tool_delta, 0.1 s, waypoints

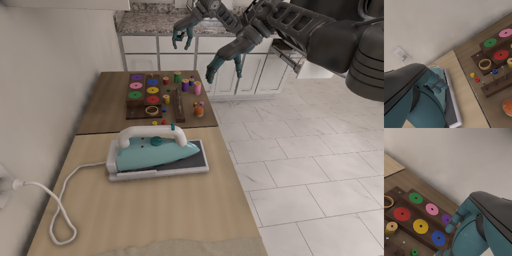R -33 330 920, -9 100 -3, -98 -10 -18, 20, tips 15 22 125, 15 71 125, 6 43 74, -10 40 66. L 132 313 615, 0 100 0, 97 0 25, 96, tips 15 12 123, 21 -106 124, 4 -106 125, -13 -107 122. Base. Camera 567, 4 68 73, 100 -6 0

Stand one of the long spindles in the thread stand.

R500499500501500500499t500500500i500500500m500500500r500500500 L500500500500499499500 B500500527
